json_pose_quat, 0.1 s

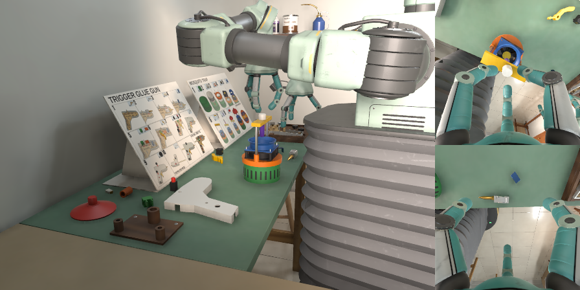R 398 -313 130, 0 0 -100, -31 -95 0, 131, tips 0 -73 146, 63 37 147, -64 36 147. L 408 -56 220, 1 -3 -100, 94 -34 2, 40, tips 0 28 147, 24 -14 147, -24 -14 147. Base. Camera -61 838 385, 55 -79 -27, -82 -57 -3
{"right": {"position": [0.398, -0.313, 0.130], "rotation": [0.001, 0.987, -0.159, 0.003], "gripper": 0.131, "thumb": [0.000, -0.073, 0.146], "index": [0.063, 0.037, 0.147], "middle": [-0.064, 0.036, 0.147]}, "left": {"position": [0.408, -0.056, 0.220], "rotation": [0.014, 0.818, 0.575, -0.005], "gripper": 0.040, "thumb": [0.000, 0.028, 0.147], "index": [0.024, -0.014, 0.147], "middle": [-0.024, -0.014, 0.147]}, "base": [0.000, 0.000, 0.000]}

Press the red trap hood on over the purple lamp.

{"left": {"position": [0.420, -0.035, 0.236], "rotation": [0.013, 0.818, 0.575, -0.005], "gripper": 0.041, "thumb": [0.000, 0.029, 0.147], "index": [0.025, -0.014, 0.147], "middle": [-0.025, -0.014, 0.147]}, "base": [0.000, 0.000, 0.001]}
